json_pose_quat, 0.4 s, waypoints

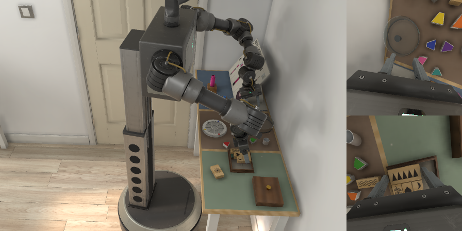R 465 -67 37, 32 6 -95, 18 -98 0, 89. L 481 247 113, 33 -1 -94, -93 -18 -33, 47. Base. Camera 315 -1300 1285, -14 75 -65, 98 21 3
{"right": {"position": [0.465, -0.067, 0.037], "rotation": [0.016, -0.983, -0.087, -0.162], "gripper": 0.089}, "left": {"position": [0.481, 0.247, 0.113], "rotation": [0.106, -0.757, 0.631, -0.133], "gripper": 0.047}, "base": [0.000, 0.000, 0.000]}

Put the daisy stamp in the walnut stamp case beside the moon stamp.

{"right": {"position": [0.457, -0.076, 0.066], "rotation": [0.018, -0.982, -0.101, -0.162], "gripper": 0.092}}
